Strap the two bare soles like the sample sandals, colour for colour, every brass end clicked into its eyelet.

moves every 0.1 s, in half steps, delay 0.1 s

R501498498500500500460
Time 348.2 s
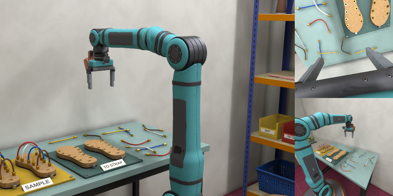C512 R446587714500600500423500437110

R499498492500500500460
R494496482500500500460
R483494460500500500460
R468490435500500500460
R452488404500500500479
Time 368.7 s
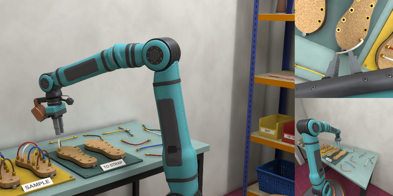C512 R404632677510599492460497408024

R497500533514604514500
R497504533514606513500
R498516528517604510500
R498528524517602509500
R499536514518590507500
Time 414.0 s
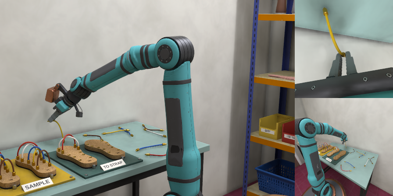C512 R386624708436573524467502406011

R503452497500554492500
R505452496496556491500
R505450496496560491500
R507446496494568490500
R510442493494576487500
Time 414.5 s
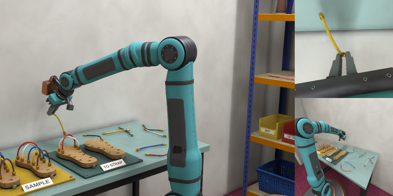C512 R386615707454578543435503424011

R513438487492586486500
R519438479489594486500
R526442467483600486500
R534450455480606487500
R538460445477608489500
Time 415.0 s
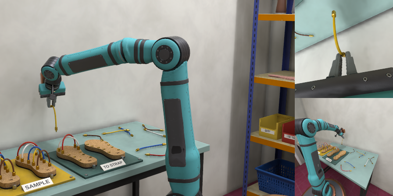C512 R390605702491585552403505475011

R542470436476610490500
R545478431473610493500
R547484426472610497500
R549490425470610501500
R550494420468610506500
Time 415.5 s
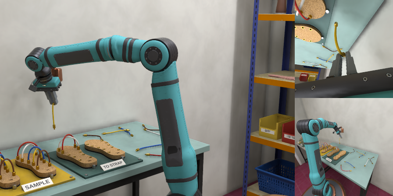C512 R397602691521592534407508537011

R554498414468610511500
R558500404468608516500
R568504389466602521500
R576508376466590526500
R585514364468568529500
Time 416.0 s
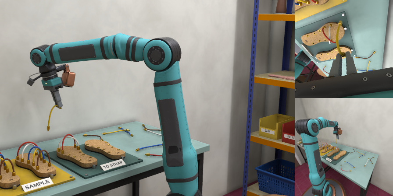C512 R409602671521598496454513588011

R589520355474544529500
R586526357479524525500
R581532367483512519500
R571544384487506516500
R562560404485504518500
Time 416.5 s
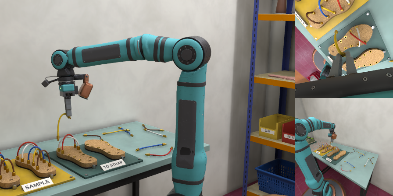C512 R423607648506598484466517592011

R549596426477506534500
R538628450464508551500
R529648481456512567500
R526644510452514574500
R529612542461514566500
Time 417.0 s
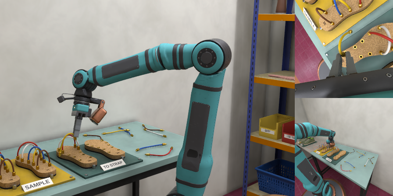C512 R430632639472587460462528588011

R531574561470512550500
R530540561484508532500
R526520551
R518510534496502509500
R512504523
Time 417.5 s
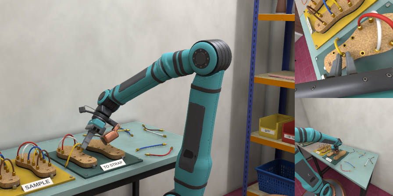C512 R435640649455576453461530587011

hold
hold
hold
hold
hold
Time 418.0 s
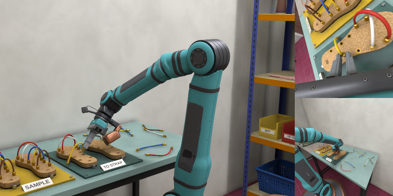C512 R435640650454575453461530587011

R501498498500512500500
R501498498500522500500
R499498497500532500500
R499498497501536503500
R499498497501538503500
R501500496501538502500
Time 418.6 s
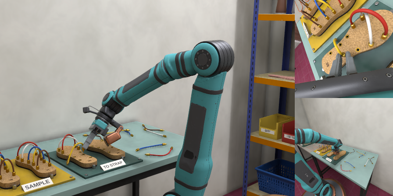C512 R435640650446575462477530593011

R501498496500538502500
R501498496500538500500
R500498498500538500500
R502498500500538502500
R502498500500538502500
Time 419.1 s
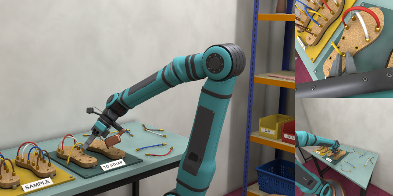C512 R435640650439575475498530595011

R502498498500538502500
R502498498500538502500
R502498498500538502500
R504498497500538502500
R504496497500536502500
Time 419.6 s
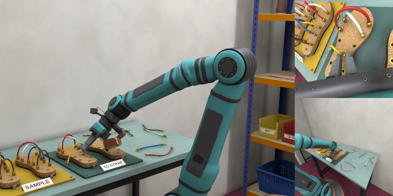C512 R435641650433574493524530592011

R502496500500526502500
hold
hold
hold
R501498497
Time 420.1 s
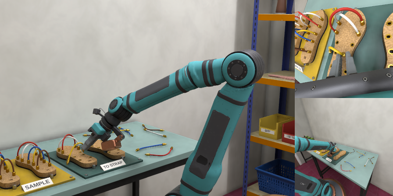C512 R435641650433574500534530589011

hold
hold
R502504499499500498500
R502510499
R502514499
R502514499
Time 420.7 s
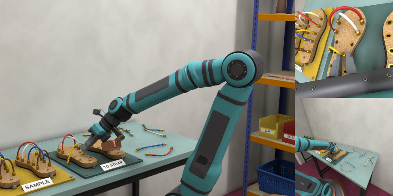C512 R435642650433574500534530589011

R502514499
R499516498
R499518498
R497520499
R497522499
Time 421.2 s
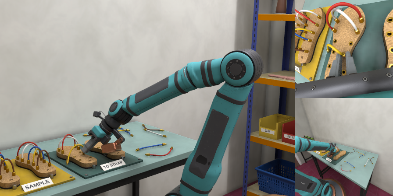C512 R435644650432573500534531589011

hold
R499522498
R499522498500500494500
R499524498
R499524498
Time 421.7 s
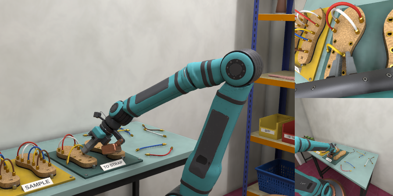C512 R435644650432573501533530589011

R499526498
R499526498
R499528498
hold
hold
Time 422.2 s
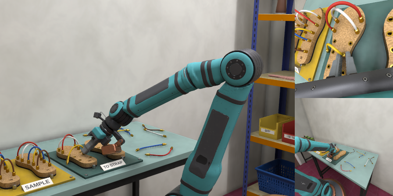C512 R435645650431573501533530589011

hold
hold
hold
hold
hold
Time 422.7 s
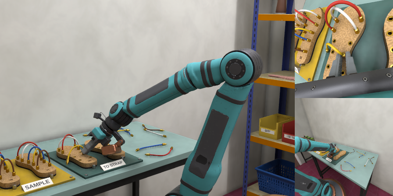C512 R435645650431573501533530589011

hold
R499516498
R501508497
R501500497
R503496497
R503494497
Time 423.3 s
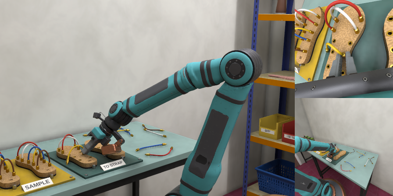C512 R435645650433574501534530589011

hold
hold
hold
R504494499500500500513
hold
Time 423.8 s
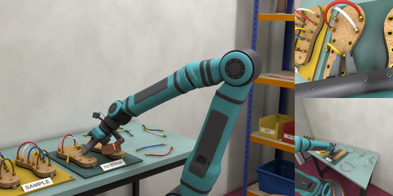C512 R435645649434575501534530589024

hold
hold
R499498498498498501500
R504494499499492498500
R506490498499484498500
R513484500500466494500
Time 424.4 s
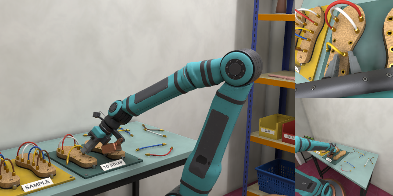C512 R436644649434575498532530590024

R516478498499448490500
R518470498502426485500
R516464500502410483500
R512460500505398481500
R508460500507392482500
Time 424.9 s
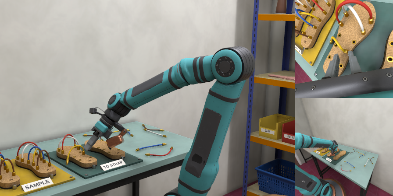C512 R438639649448581472492528596024

R504462498510390481500
R502464498512388482500
R501466498514388484500
R499466497516388486500
R500468497518390489500
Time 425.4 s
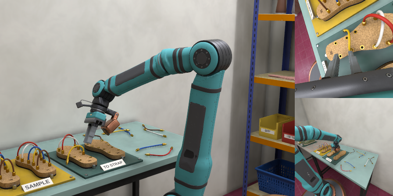C512 R439632649485588455432525570024

R496470496520390491500
R491476495521390494500
R485482490521390497500
R482490488520390501500
R478498487519390503500
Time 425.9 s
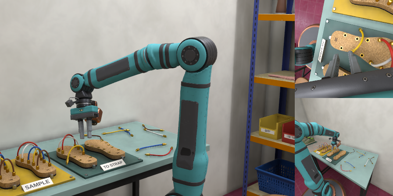C512 R437628648516593467404522517024

R478504486519390506500
R478506487520390509500
R478508486518390511500
R479510487517390514500
R479510488514392518500
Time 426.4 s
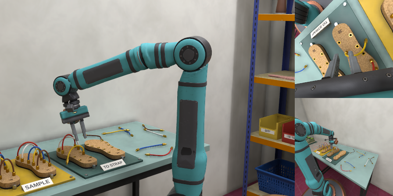C512 R433630646526597495415520452024

R479512488511392519500
R479512487508390521500
R478514487505390522500
R480512487502390522500
R479512488499390522500
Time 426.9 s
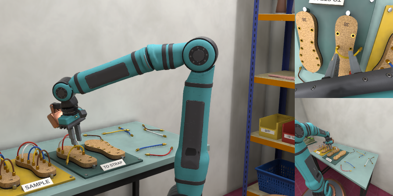C512 R428633643507599515472517406024

R477514486496390522500
R476516486495390521500
R472516484492390522500
R472518484489392521500
R473518484489402518500
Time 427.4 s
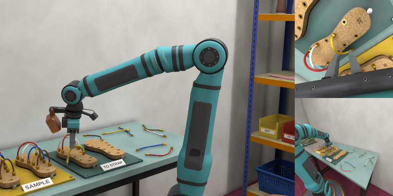C512 R424636641486599510533514407024

R478518486490416513500
R485516491492438509500
R492514494492456507500
hold
R499504499
